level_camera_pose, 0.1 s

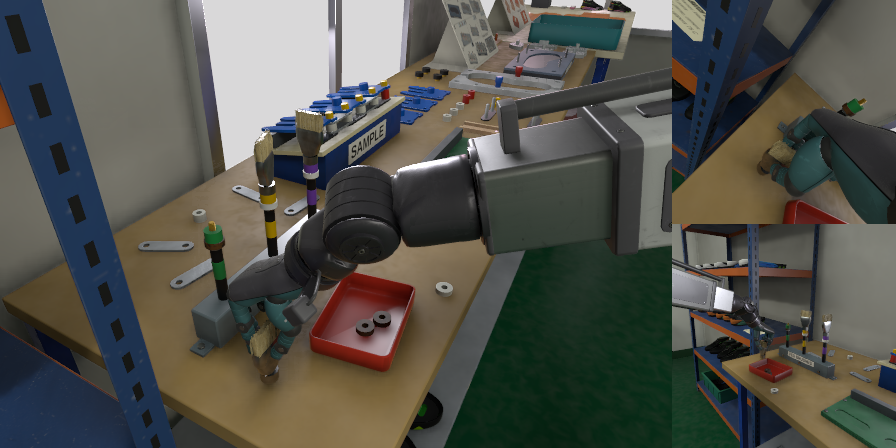R -85 420 404, -1 100 -1, -89 0 46, 11, tips 16 32 121, 23 58 122, 7 59 123, -8 28 65, -17 31 57. Camera 480, 0 53 85, 100 0 0
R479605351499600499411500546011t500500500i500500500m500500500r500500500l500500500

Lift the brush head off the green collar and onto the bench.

R479607351500600499413500549000t500519492i499493498m499490495r500500498l501500501
